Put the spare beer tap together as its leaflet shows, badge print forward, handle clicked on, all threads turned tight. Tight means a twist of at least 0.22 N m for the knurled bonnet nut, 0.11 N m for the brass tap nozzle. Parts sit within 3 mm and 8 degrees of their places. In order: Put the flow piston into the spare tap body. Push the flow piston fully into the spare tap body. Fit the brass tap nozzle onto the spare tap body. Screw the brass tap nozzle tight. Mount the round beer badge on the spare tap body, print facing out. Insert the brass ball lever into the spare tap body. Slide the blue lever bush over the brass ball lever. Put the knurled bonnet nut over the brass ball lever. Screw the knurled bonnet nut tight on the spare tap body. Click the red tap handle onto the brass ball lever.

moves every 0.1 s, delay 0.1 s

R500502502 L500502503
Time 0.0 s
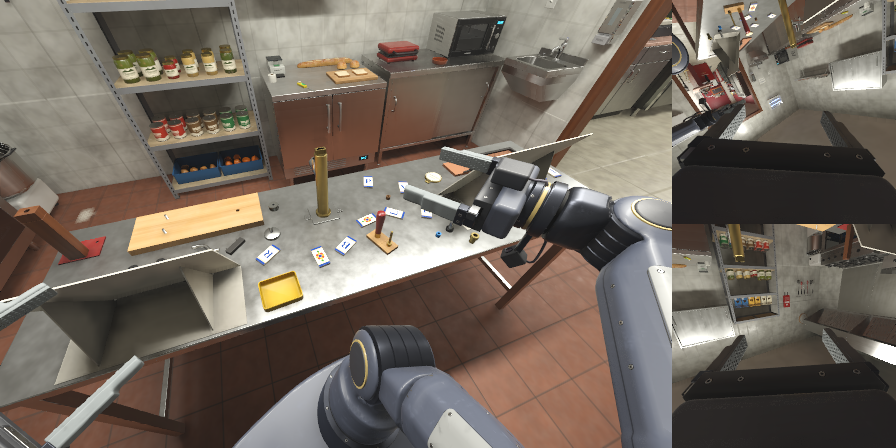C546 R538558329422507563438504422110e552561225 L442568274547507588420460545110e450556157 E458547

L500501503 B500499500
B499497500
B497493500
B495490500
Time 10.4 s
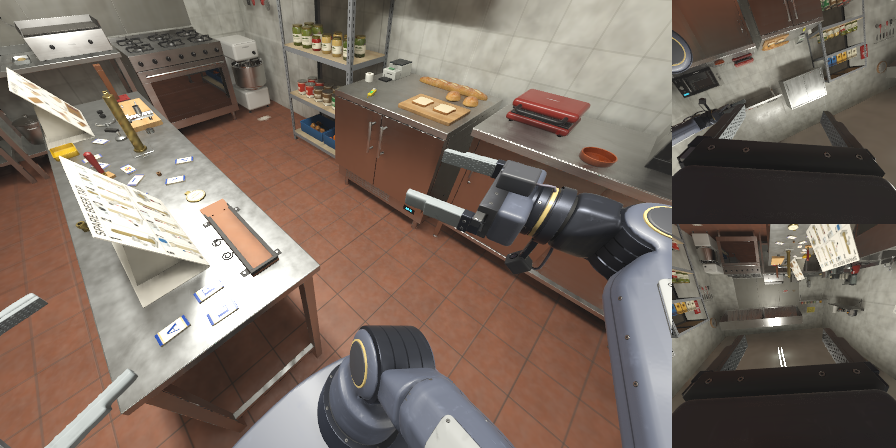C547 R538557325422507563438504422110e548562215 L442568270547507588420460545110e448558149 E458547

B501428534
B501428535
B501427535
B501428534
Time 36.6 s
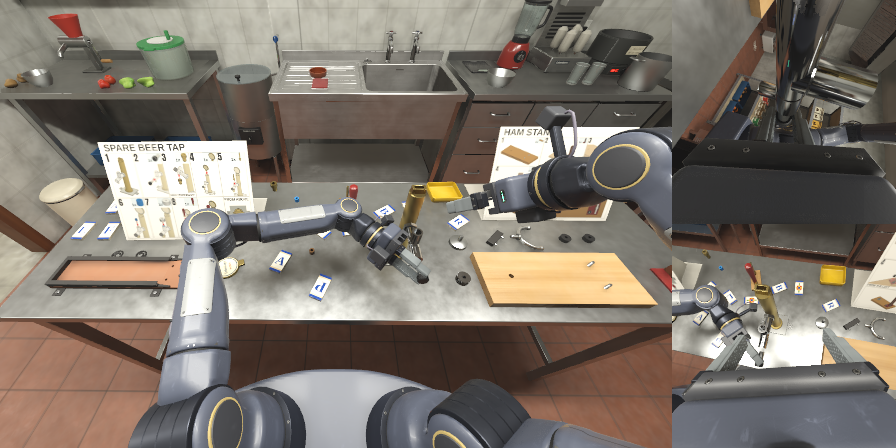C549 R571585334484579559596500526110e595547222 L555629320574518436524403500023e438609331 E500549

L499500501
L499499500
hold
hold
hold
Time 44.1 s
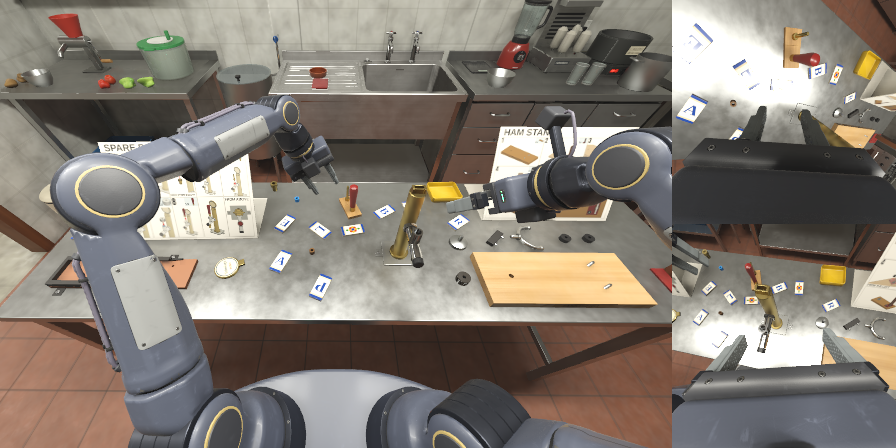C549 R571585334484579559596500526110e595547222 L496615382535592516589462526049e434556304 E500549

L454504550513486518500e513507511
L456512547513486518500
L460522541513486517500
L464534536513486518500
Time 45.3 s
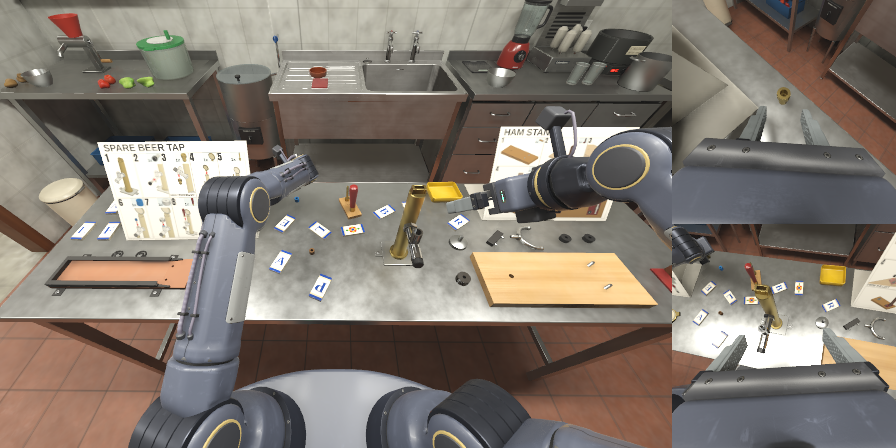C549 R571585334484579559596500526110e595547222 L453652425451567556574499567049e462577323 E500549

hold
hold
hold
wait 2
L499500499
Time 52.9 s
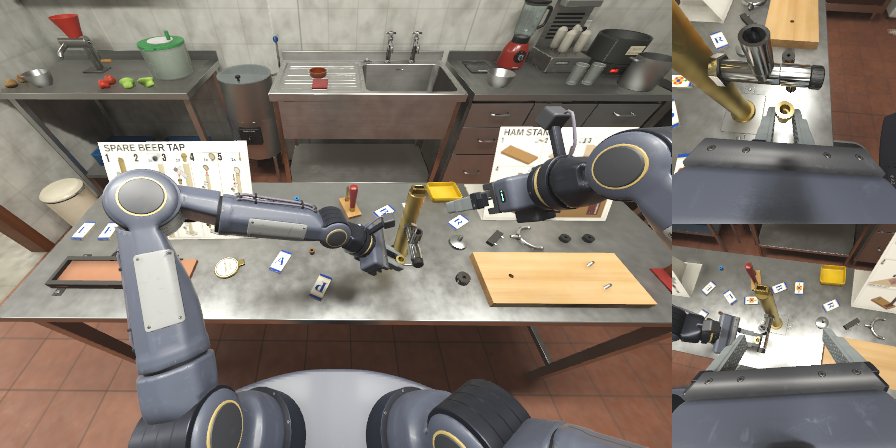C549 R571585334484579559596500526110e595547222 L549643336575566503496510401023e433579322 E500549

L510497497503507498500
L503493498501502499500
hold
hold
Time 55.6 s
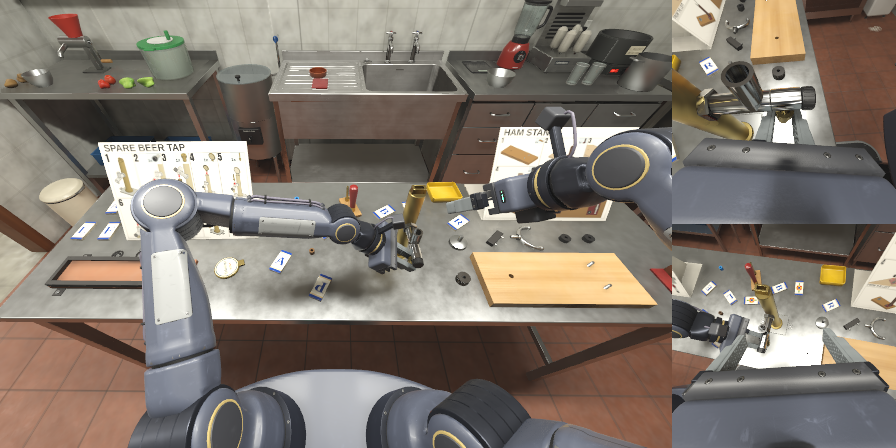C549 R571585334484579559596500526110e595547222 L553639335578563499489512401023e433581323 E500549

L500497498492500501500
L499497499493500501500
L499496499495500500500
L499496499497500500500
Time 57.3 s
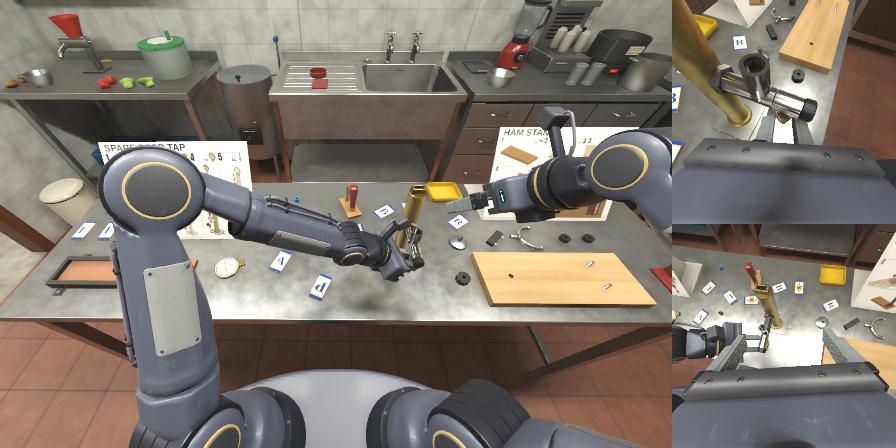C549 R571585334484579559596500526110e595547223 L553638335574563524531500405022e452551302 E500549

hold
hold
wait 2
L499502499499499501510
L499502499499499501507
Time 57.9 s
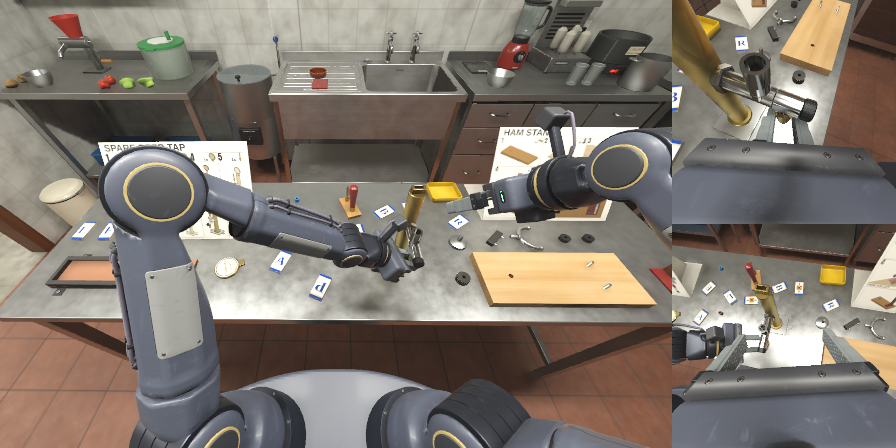C549 R571585334484579559596500526110e595547223 L553638335574563524532500405022e453550301 E500549

hold
hold
L500500499501500498500
L500500499503500493500
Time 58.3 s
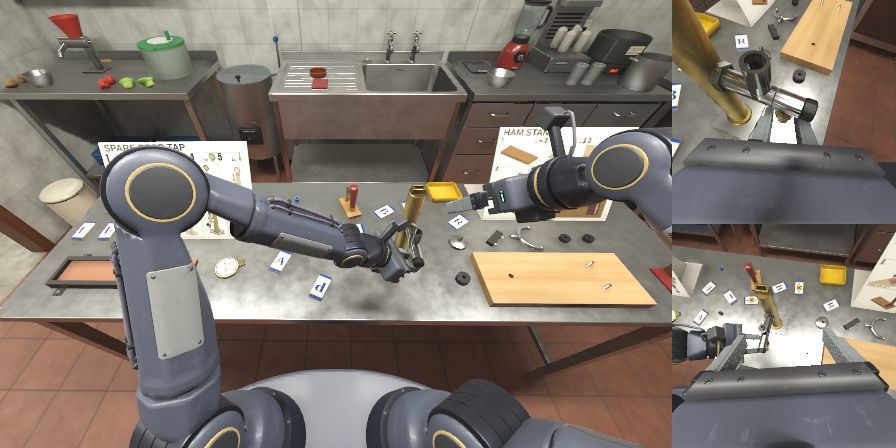C549 R571585334484579559596500526110e595547223 L553638335574563525532499405029e454550301 E500549

L500499499504500487500
L500498499505499483500
L500498500506499482500
L500498500507499482500
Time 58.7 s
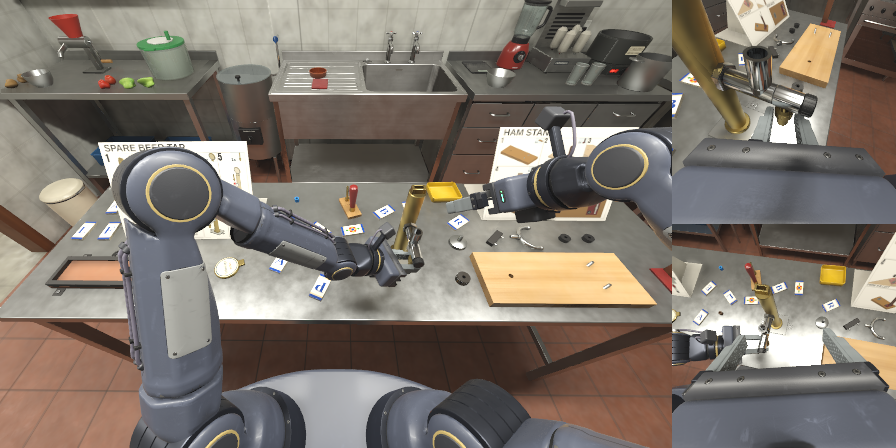C549 R571585334484579559596500526110e595547223 L554638335584546528533499405029e457550302 E500549

L499498500507499482500
L499498499506499483500
L499498500505499487500
L498498503
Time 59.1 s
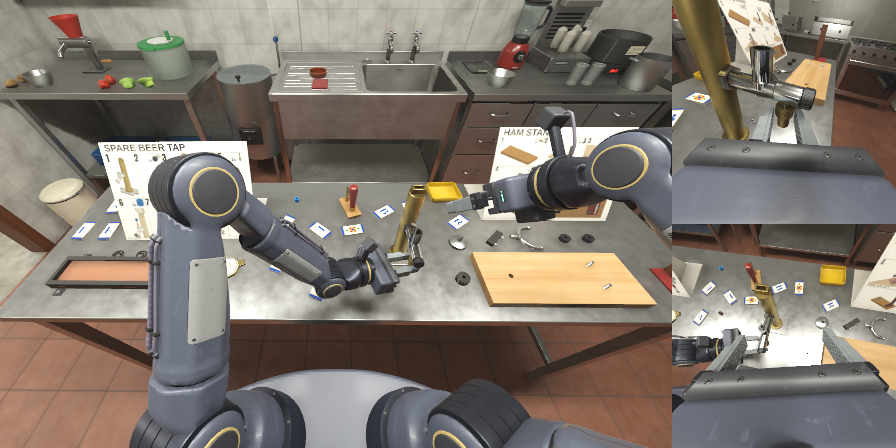C549 R571585334484579559596500526110e595547223 L554638335592519533534499406029e460559311 E500549

L501499506501500498500
L512499508e509503501
L522499511
L526499513
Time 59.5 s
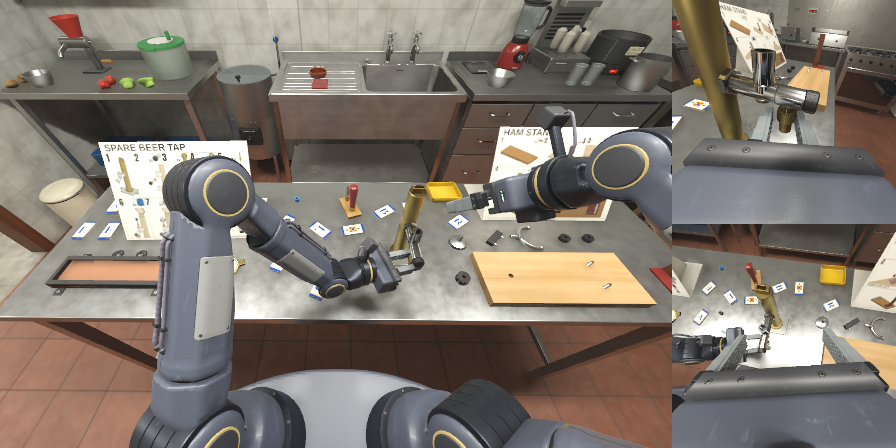C549 R571585334484579559596500526110e595547223 L557637337593517533533500406030e462560312 E500549

L523499510
L515499500
L503499492
L489499487
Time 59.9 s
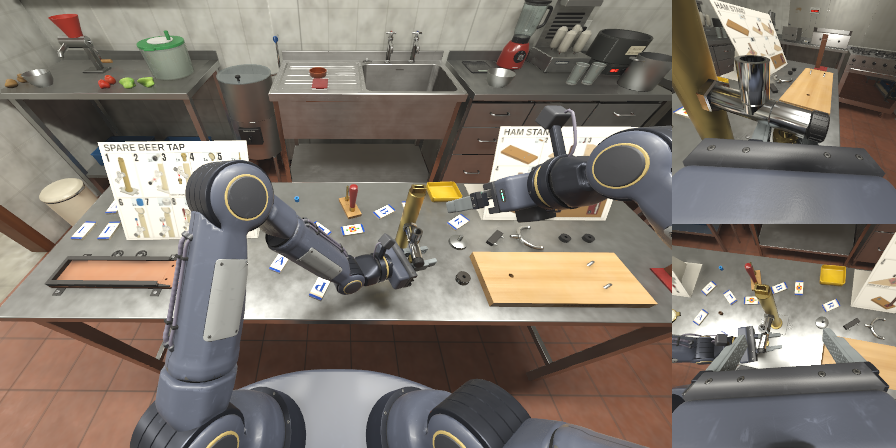C549 R571585334484579559596500526110e595547223 L565637338593517534534500406030e468562312 E500549

L477499486
L472499486
L475499489
L484499499
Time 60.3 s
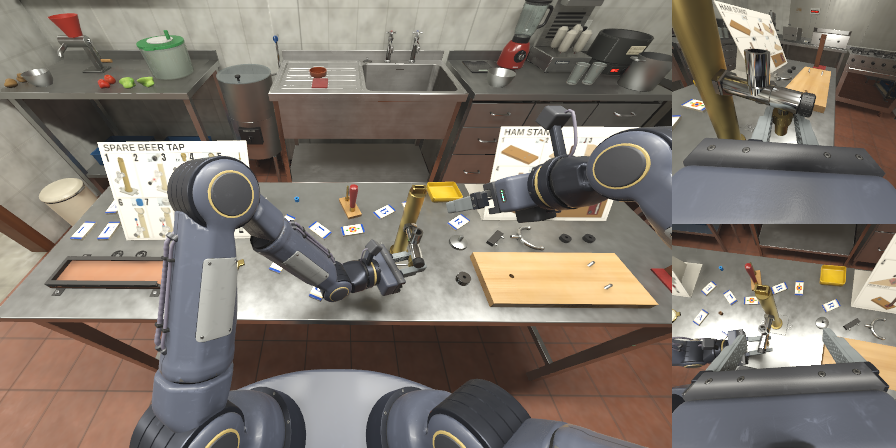C549 R571585334483579559596500526110e595547222 L555637335593517534534500406030e462559311 E500549

L495500507
L510499511
L521499512
L527499513
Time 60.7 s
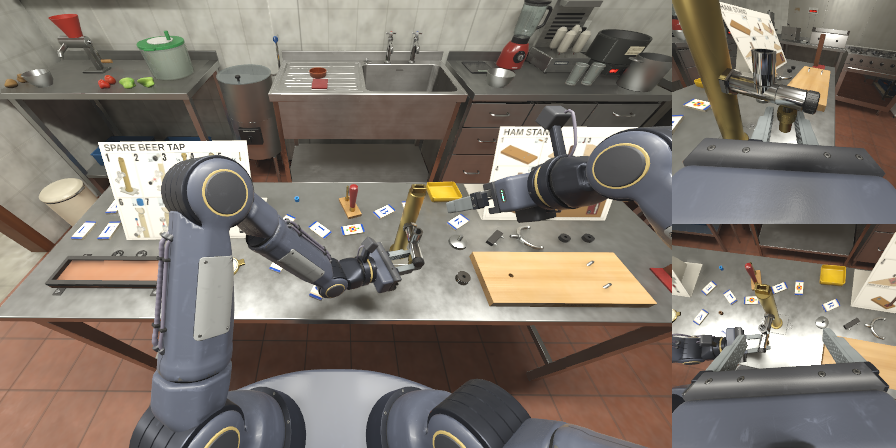C549 R571585334484579559596500526110e595547223 L557637337593517533533500406030e462560312 E500549

L523500509
L515500500
L503499492
L488499487
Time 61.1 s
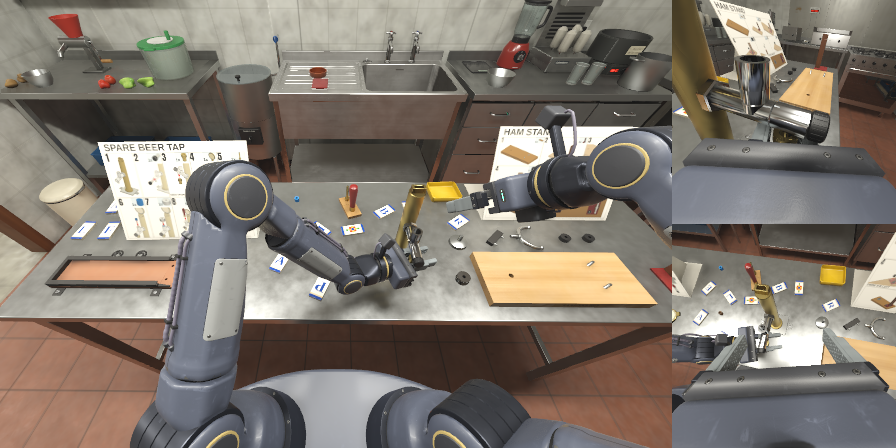C549 R571585334484579559596500526110e595547223 L565638339593517533534500406029e468562312 E500549

L476499487
L472499485e486491495
L476499487
L487499491
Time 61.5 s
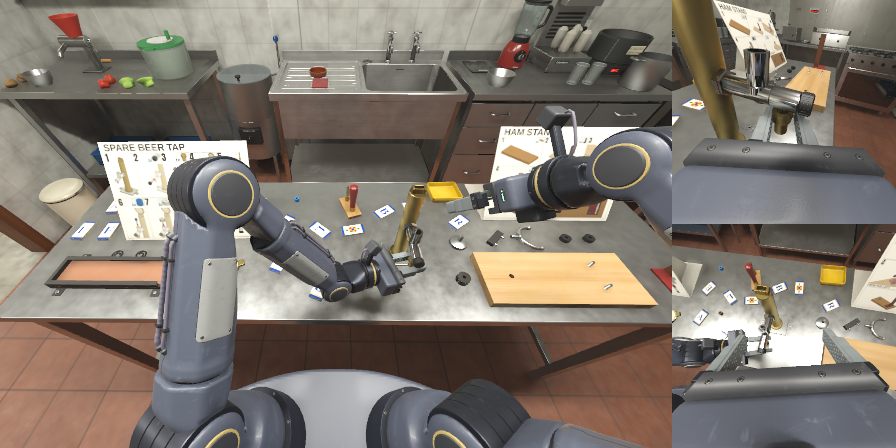C549 R571585334484579559596500527110e595547222 L556637335592517534534500406030e464560311 E500549

hold
hold
hold
L498500502
L498500508
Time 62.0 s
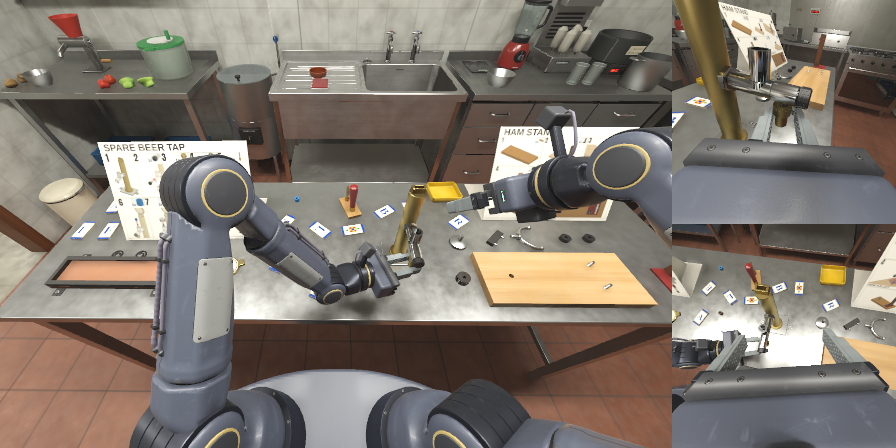C549 R571585334484579559596500526110e595547222 L554637334592517534535500406030e462559310 E500549

L507499512
L519499511
L525499513
L526499511
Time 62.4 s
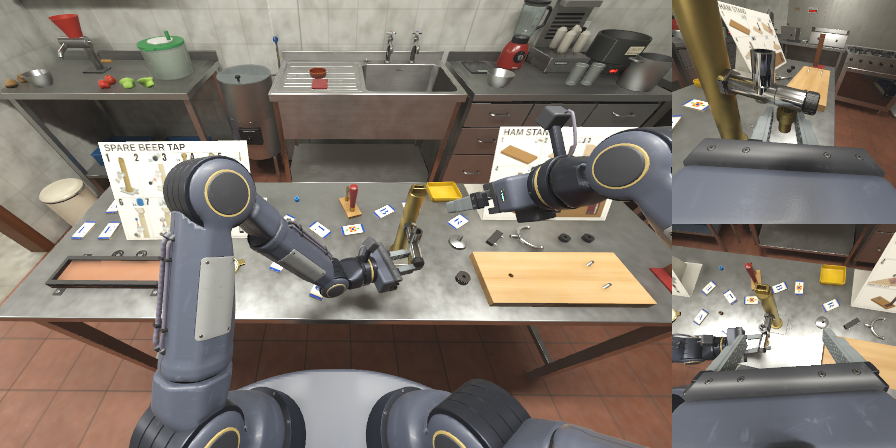C549 R571585334484579559596500526110e595547223 L557637338593517533533500406030e463560312 E500549

L518499503
L507499494
L492499487
L479499487
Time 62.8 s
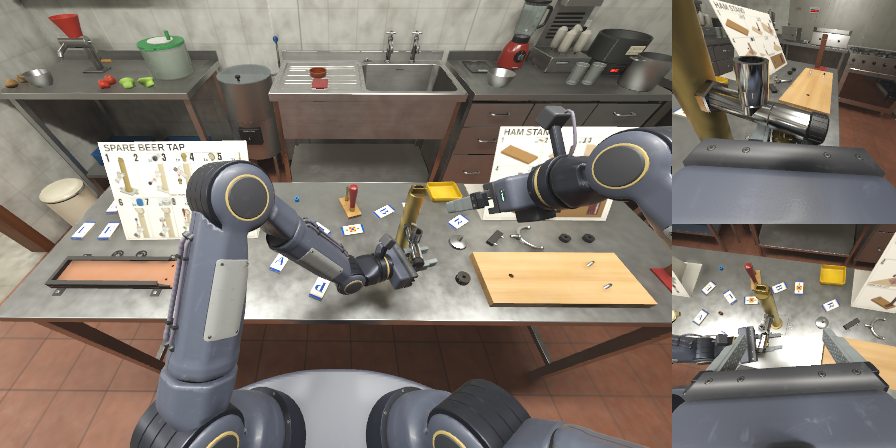C549 R571585334484579559596500526110e595547223 L565638338593518533534500406029e468562312 E500549

L472499486
L473499487
L480499496
L491500505
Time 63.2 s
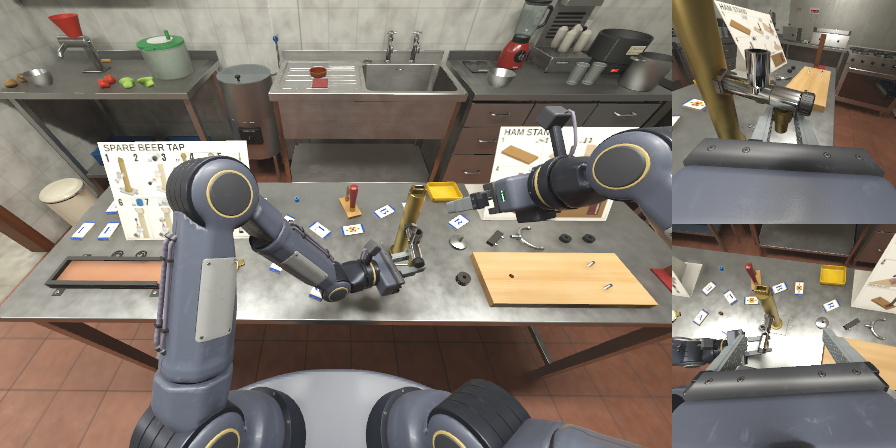C549 R571585334483579559596500526110e595547222 L556637335592517534534500406030e462559310 E500549

L506500511
L520499511
L526499513
L525499511
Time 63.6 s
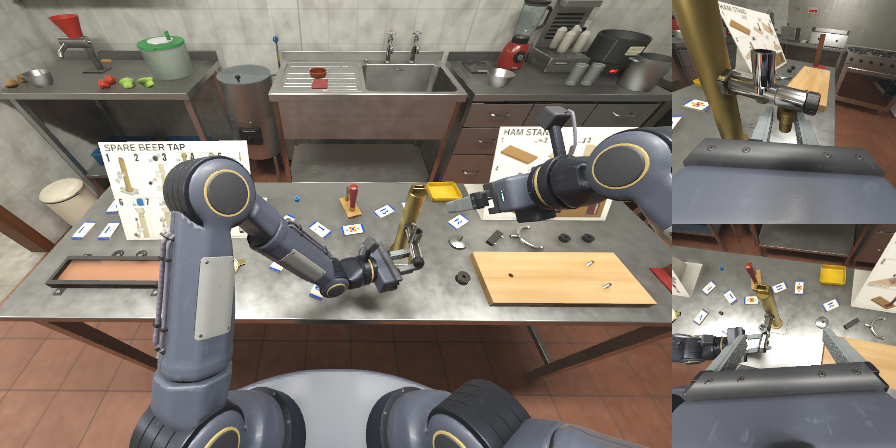C549 R571585334484579559596500526110e595547223 L559637338593517533533500406030e465561313 E500549

L516500503
L507499493e511498496
L492499487
L480498487
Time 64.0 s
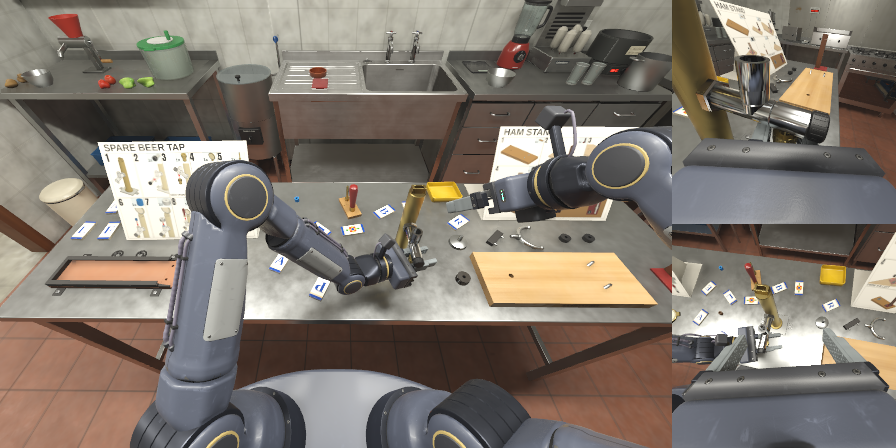C549 R571585334484579559596500526110e595547223 L565638338593518533534500406029e468562312 E500549

L473499485
L473499486
L481500492
L491500498500501500500
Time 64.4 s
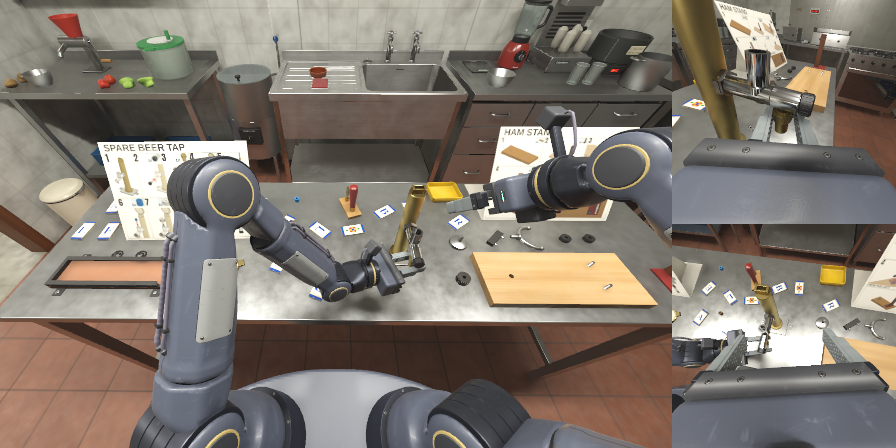C549 R571585334483579559596500526110e595547222 L556637335592517534534500406030e463559310 E500549

L498499500500506500500
L502497501500511500500
L504497500500514500500
L504497499500516500500
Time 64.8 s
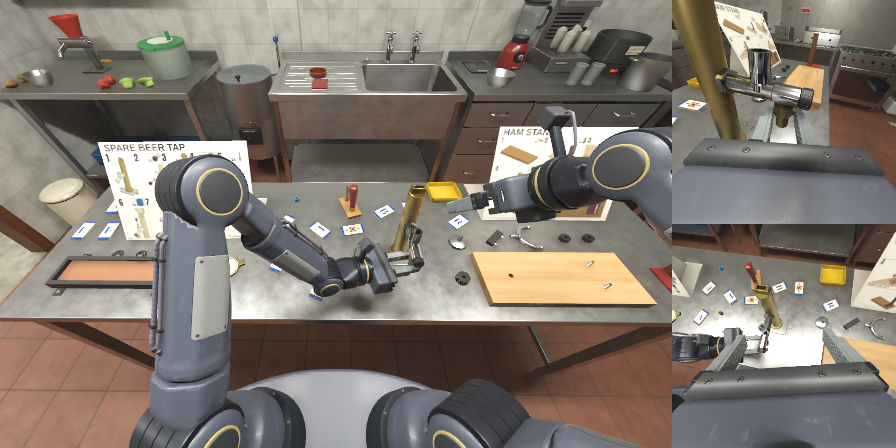C549 R571585334484579559596500526110e595547223 L555637335596517524524500403029e457561313 E500549

L503497498500515500500
L502498499500513500500
L501499498500508500500
hold
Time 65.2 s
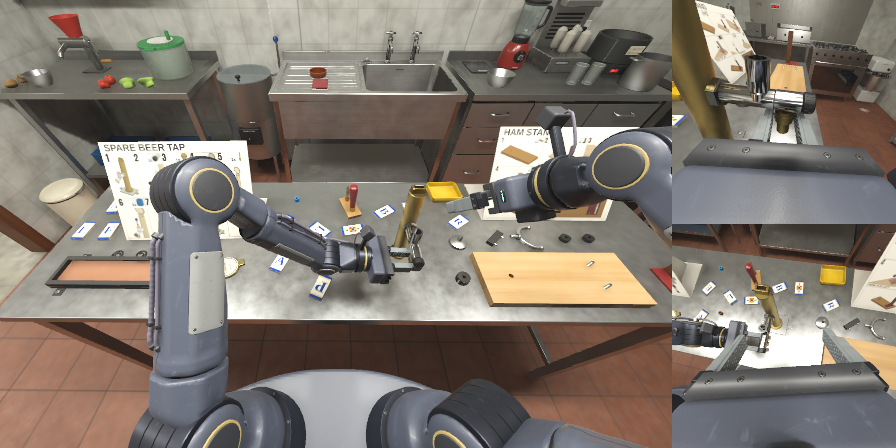C549 R571585334484579559596500526110e595547223 L556636335598518506506499400029e455563315 E500549

hold
L500499499
L500499499500500500484
hold
L499499499
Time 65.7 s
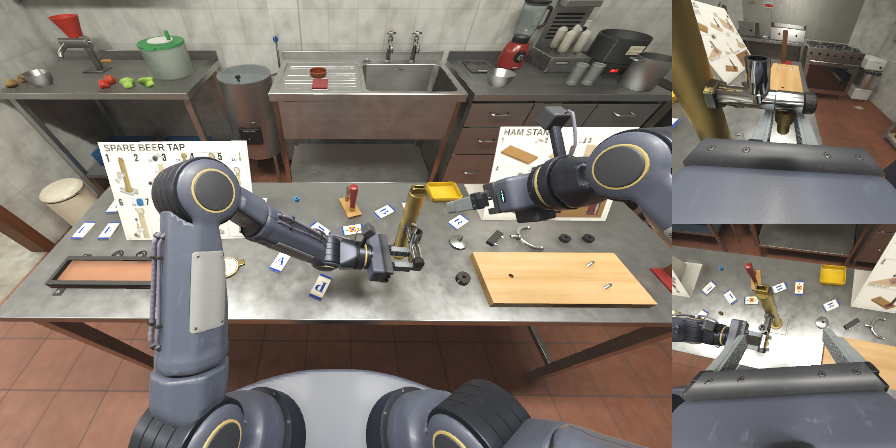C549 R571585334484579559596500526110e595547223 L557636335598518503503499400029e455564315 E500549

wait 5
L498500500
hold
hold
L498499500500496499500
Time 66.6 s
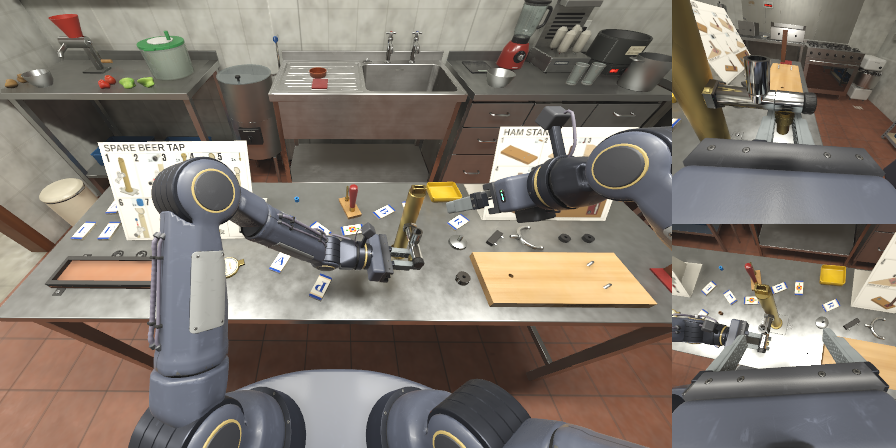C549 R571585334484579559596500526110e595547223 L556636335598518503503499400022e455564315 E500549

L498499501500493499500
L498499501500492500500
L498500501500492500500
L499499499500501500500
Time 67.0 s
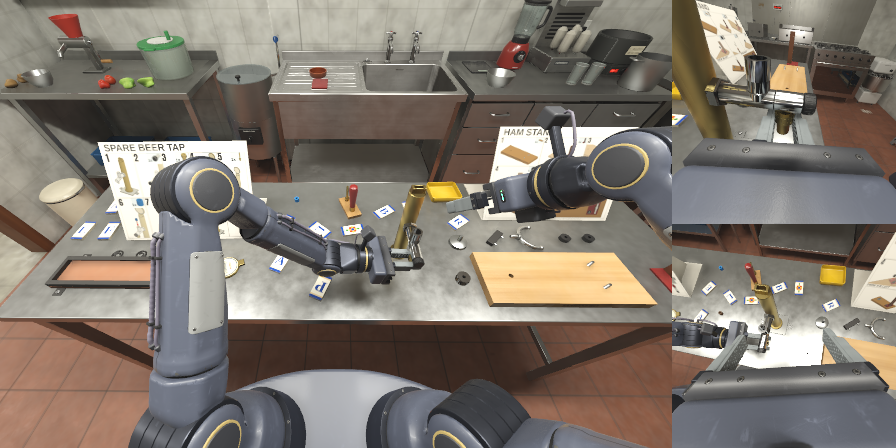C549 R571585334484579559596500526110e595547223 L556636335598517510510499401022e455563315 E500549

hold
hold
hold
hold
L499499499500497500500
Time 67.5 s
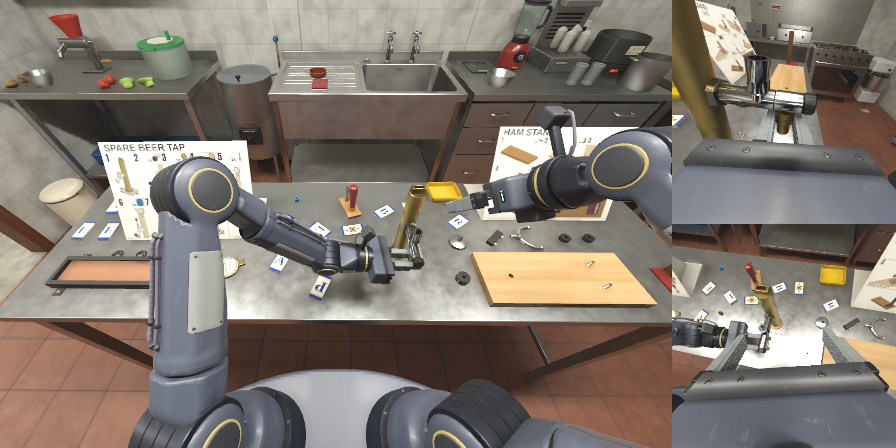C549 R571585334484579559596500526110e595547223 L556636335598517508509499400022e454563315 E500549

L499499500500495500500
L499499500500495500500
hold
hold
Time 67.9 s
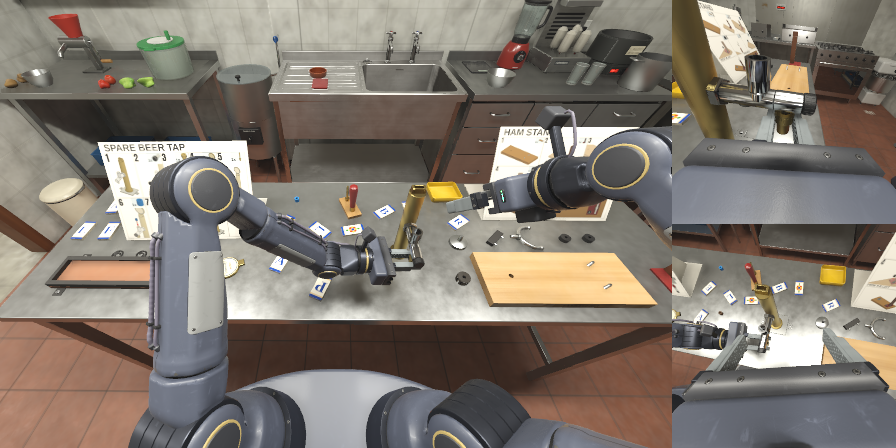C549 R571585334484579559596500526110e595547223 L557636335598518512512499401022e455563315 E500549

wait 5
L499499499500498500517
hold
hold
hold
hold
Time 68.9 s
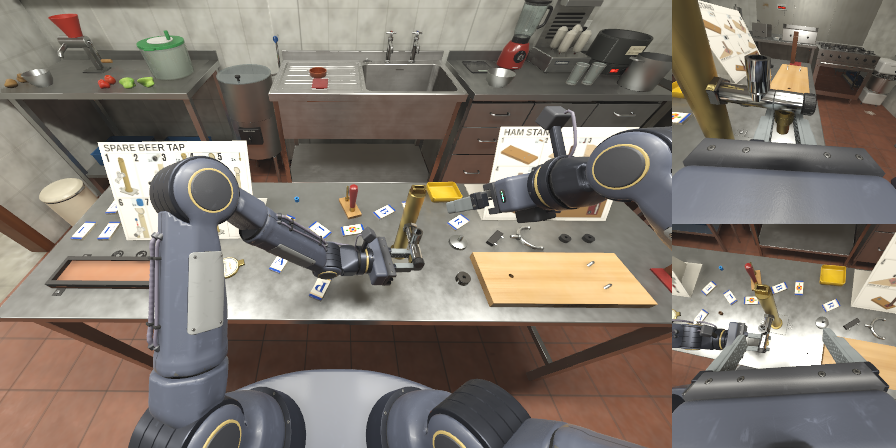C549 R571585334484579559596500526110e595547222 L556636335598518512513499401034e455563314 E500549

hold
hold
hold
R499499499500500500460 L494499499500500499540
R498500499500500500460 L488499498500500499540
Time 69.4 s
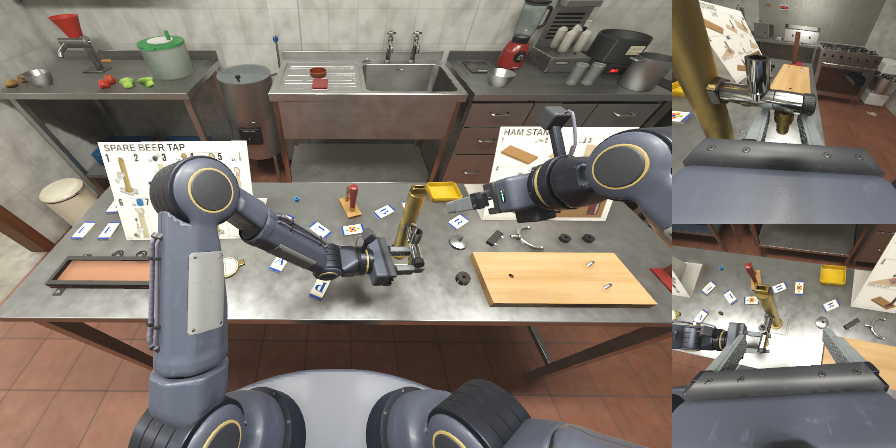C549 R571585334484579559596500526110e595547223 L556636335597518513514499401039e455563314 E500549

R491504498500500500460 L479500497500500500540
R482510496501499500500 L471500495500500501540
R470519494 L463500497500497503540
R460526494501498500460 L460502499500494505537
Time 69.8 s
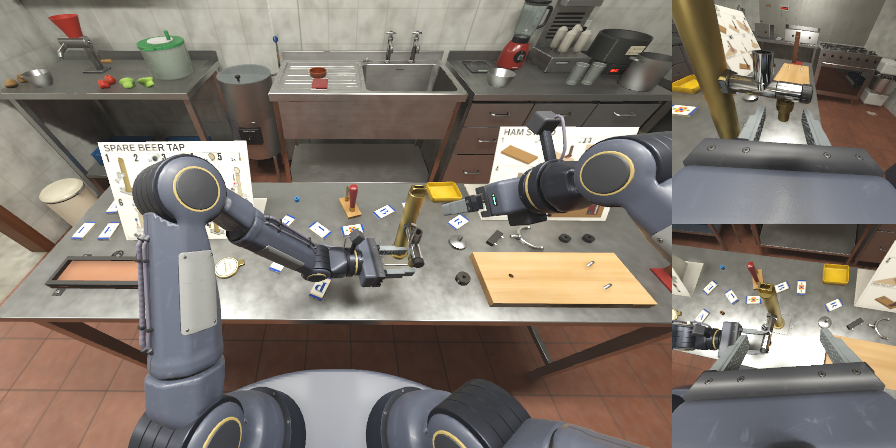C549 R568587334483579560596500527096e595547222 L548636334597518514514499401059e449561313 E500549

R454531499501497500460 L454505503499490510500
R452533505501497500500 L448507506498486515500e482472465
R453531514501498501500 L445508508498484517500e485470459
R455529523501498501500 L444508508498482518500e487473458
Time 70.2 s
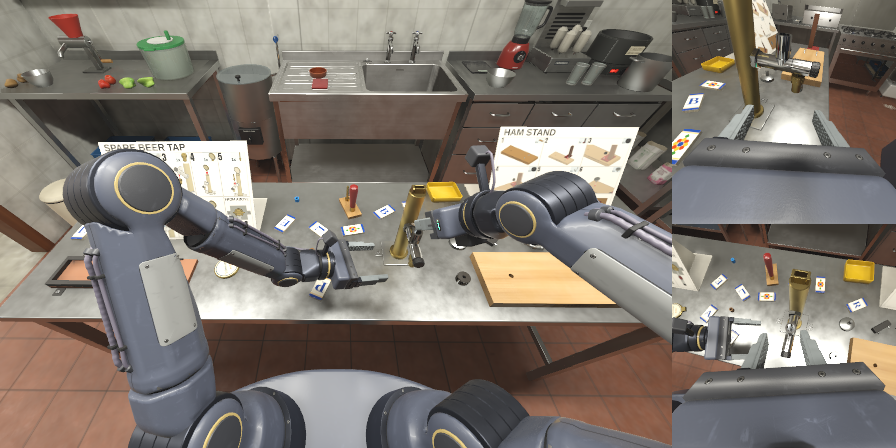C549 R550600334481578560595500530042e593544228 L529638335591532527528501404092e440552302 E500549

R456528530501497501500 L442509508497481519500
R457528533501497501500 L442508508497482520500
R457528533502497501500 L442508508498482519500
R457528533 L441507507498482519500
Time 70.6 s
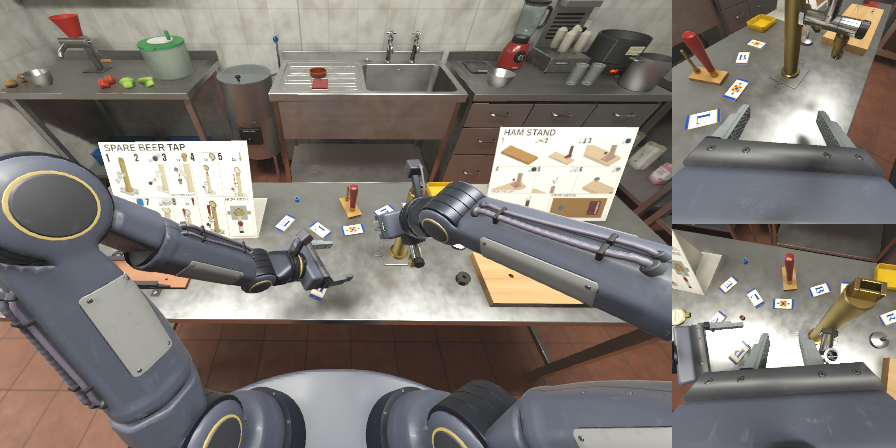C549 R529615347478577560594501534042e581536257 L502643339566557549554509416096e435541281 E500549

R457528533502498501500 L440507506495483517500
R459527532502497500500 L442507505493484515500
R469520524 L456505504494489510500
R482511515501499500500 L474502502495494505500
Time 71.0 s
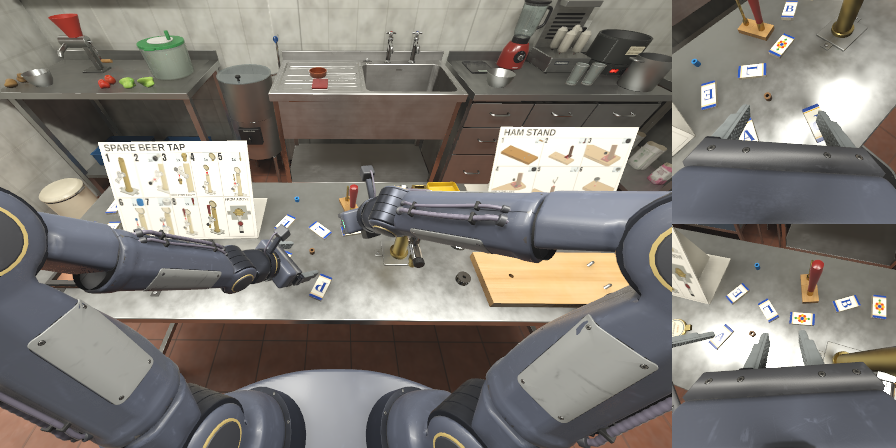C549 R511627360475576560593500538042e567538278 L478646342538573556569518430096e432538270 E500549

R488506511 L481501501496496502500
R489507510 L483502501496496502500
R488507510501499501500 L482502501496496502500
R488507510 L483501501496496501500
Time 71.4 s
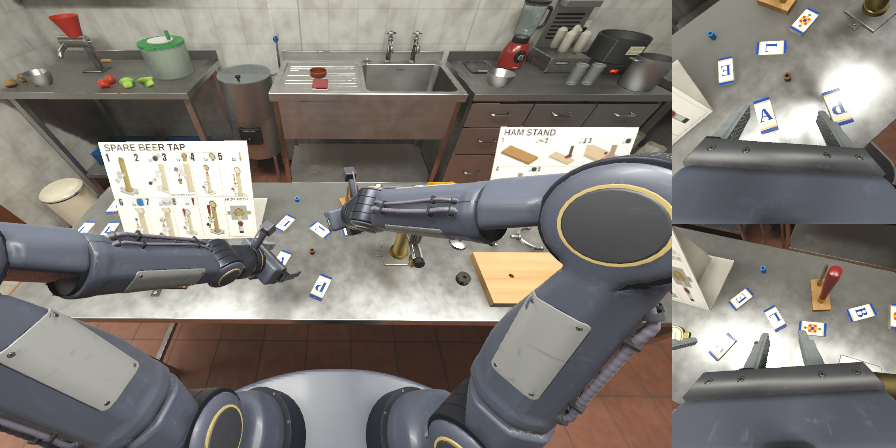C549 R506630365475576560593500538042e562539282 L470647342533578554572516433096e426540269 E500549

R486509512 L479501501495495501500
R479514519501499500500 L468503501492493502500
R474518526501498500500 L458505502489492503500
R471519533501498500500 L450506502487491503500
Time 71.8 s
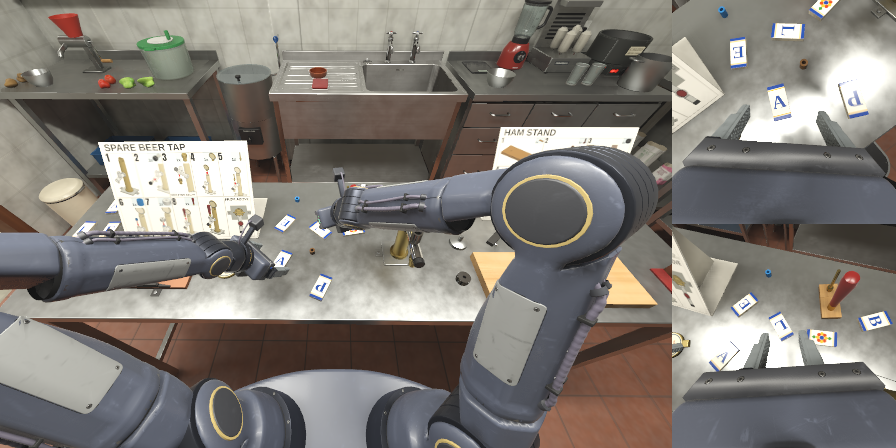C549 R499635371474575561592501539042e554542289 L460648343527583549577512437096e417543267 E500549

R471519541501498501500 L446506502485489503500
R469520547502497501500 L442506501484488504500
R472520548 L445505501485489504500
R472518547502497501500 L454504501488490503500
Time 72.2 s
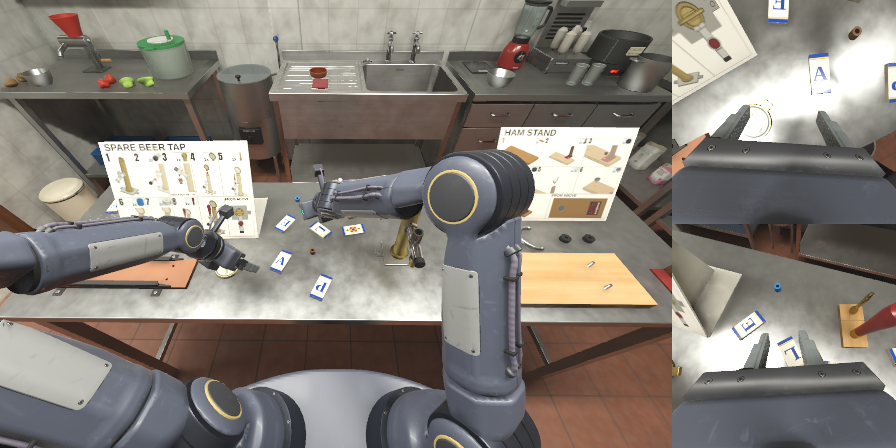C549 R486644388471574561591500542042e545554305 L437651344517593534585503448096e411547266 E500549

R473517546 L468503500492493502500
R479514538501498501500 L483501499496496502500
R486509526
R494504514501499500500
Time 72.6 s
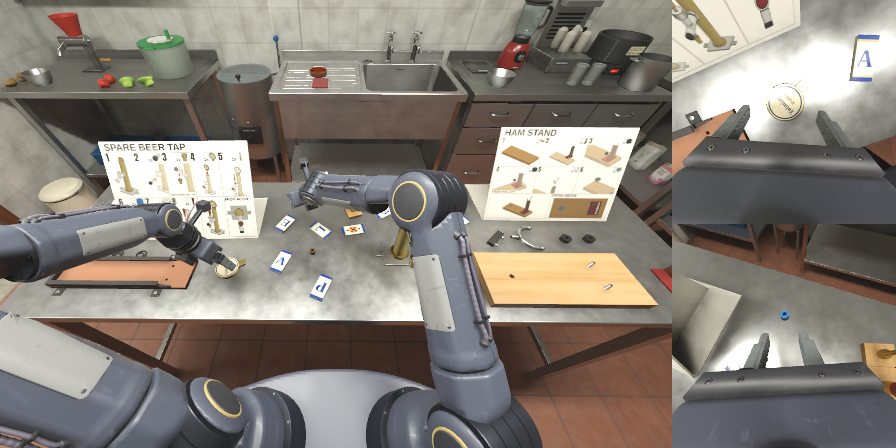C549 R474652406469573560589501545042e540572320 L422652344511597523590500457096e408549268 E500549

R499500505
hold
hold
hold
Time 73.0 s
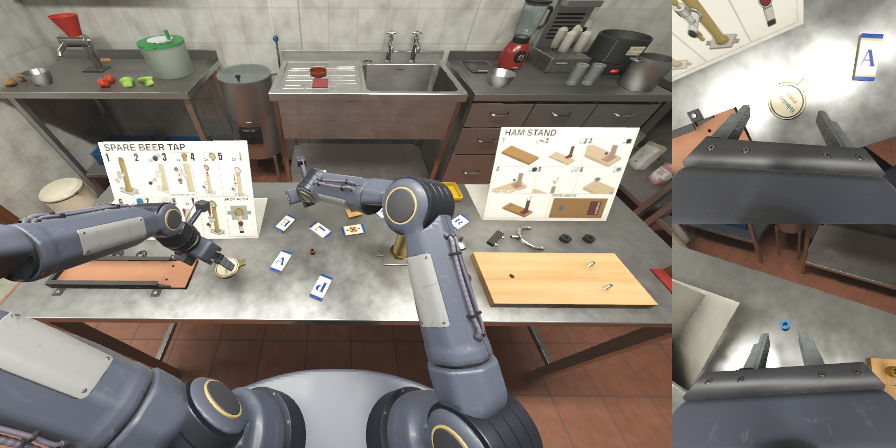C549 R472653411468573561589500546042e539577322 L422652344510597523590500457096e408549268 E500549

hold
hold
R501498499 L502499500
L503499499
L502499499
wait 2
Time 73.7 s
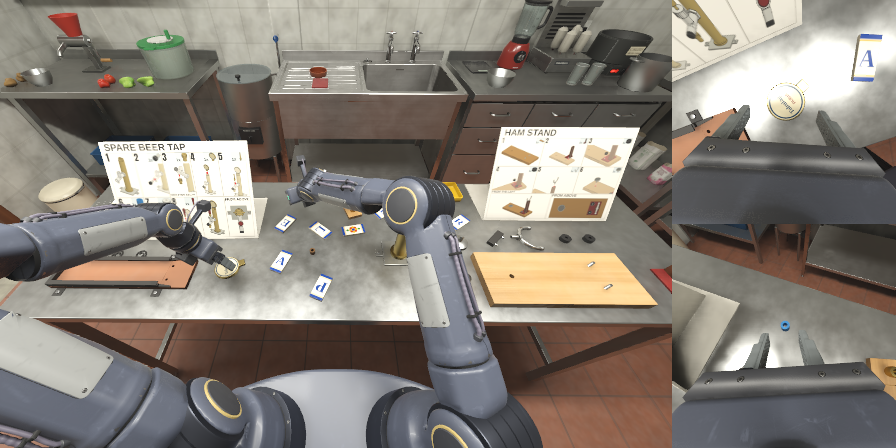C549 R472653411468573561589500546042e539577322 L423652344510597523590500457096e408549268 E500549

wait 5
R500503503 L503505500500499500500
R498508508 L505511502
R496512512 L506517504500499500500
R495513513 L506519505500499500500
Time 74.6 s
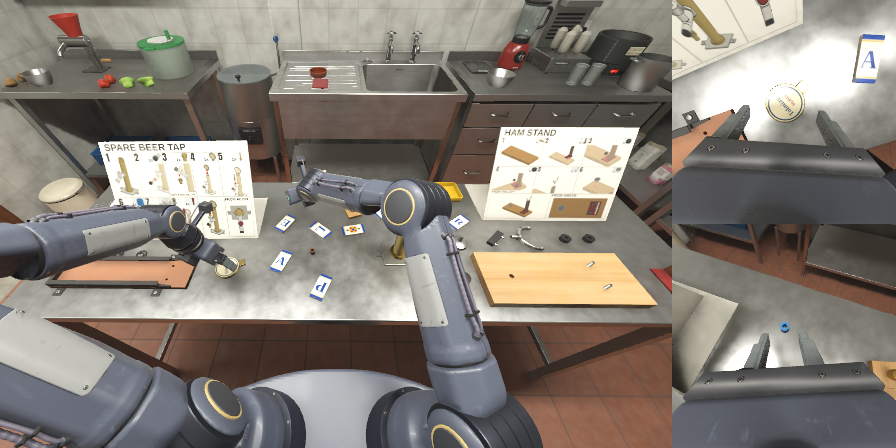C549 R472655413468573561589500546042e539580324 L423655345510597522591500458096e408550270 E500549

R495513512 L505518503500499500500
R495513511 L503517503
R496510508 L502513502
R498507505 L502509502
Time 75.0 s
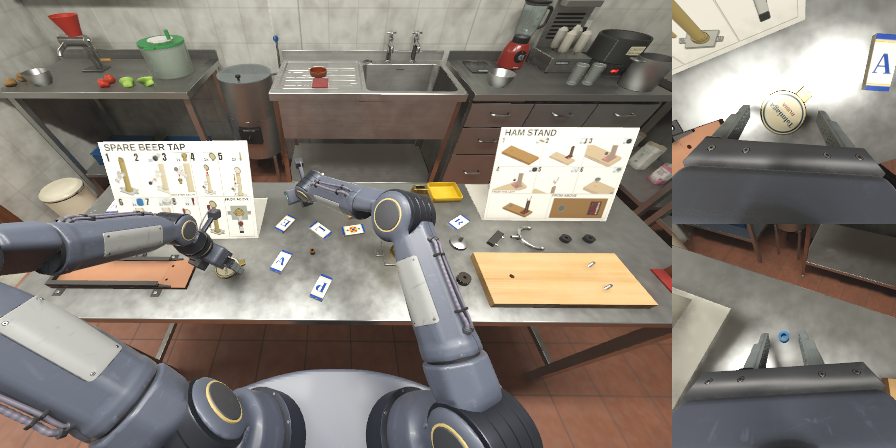C549 R469661418468573561589500546042e535589327 L425663347510597522591500459096e406554276 E500549

R500502502 L501504500
hold
L501501499
hold
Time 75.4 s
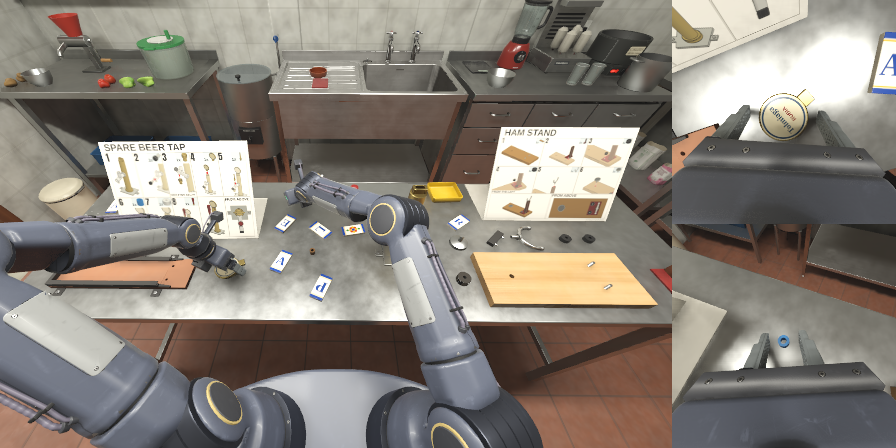C549 R468663420468573561589500546042e534592328 L425665348510597523591500459096e405555278 E500549

R501499499500500500469 L501501499500500500460
L501501499500500500460
L501501499500500500460
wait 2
L501501499500500500460
L502501499500500500460
